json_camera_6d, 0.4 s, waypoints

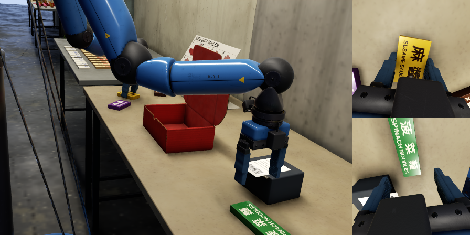R 181 125 861, -8 94 32, -88 8 -46, 86. L -215 -110 1765, -25 87 42, 53 -24 81, 54. Base. Camera 503, 8 -94 -32
{"right": {"position": [0.181, 0.125, 0.861], "rotation": [0.459, 0.325, -0.827, -0.884, 0.079, -0.460], "gripper": 0.086}, "left": {"position": [-0.215, -0.110, 1.765], "rotation": [-0.807, -0.430, 0.405, 0.533, -0.237, 0.812], "gripper": 0.054}, "base": [0.000, 0.000, 0.000]}

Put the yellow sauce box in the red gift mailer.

{"right": {"position": [0.181, 0.125, 0.861], "rotation": [0.459, 0.325, -0.827, -0.884, 0.079, -0.460], "gripper": 0.086}, "left": {"position": [-0.213, -0.133, 1.755], "rotation": [-0.803, -0.432, 0.412, 0.541, -0.235, 0.808], "gripper": 0.043}, "base": [0.000, 0.000, 0.000]}
